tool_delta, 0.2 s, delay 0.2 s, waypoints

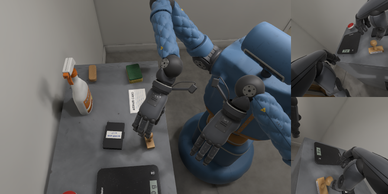R 17 640 318, -11 98 -17, -54 -21 -82, 48, tips 17 14 124, 26 79 125, 6 79 125, -15 79 121. L 195 628 262, 0 100 0, 65 0 76, 96, tips 17 13 122, 29 -106 123, 6 -107 125, -18 -107 121. Camera 769, 0 82 57, 100 0 0

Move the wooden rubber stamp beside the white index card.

R498492546500500500473t500513500i499487500m500487500r501487500 L500500500500500500500
